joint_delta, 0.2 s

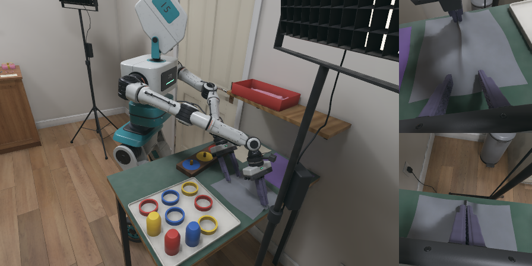R joints 82 10 -120 21 -90 53 58, 742 -336 17, 40 -31 -86, -61 -79 0, 2. L joints 75 -14 -104 54 52 -41 51, 586 -218 18, 52 -41 -75, -61 -79 0, 56. Torso joints 336. Base. Camera 637 -1118 723, -23 85 -48, 95 30 8

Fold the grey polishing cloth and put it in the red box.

R496496503488503501492499 L497497500491507502492490 B500500500
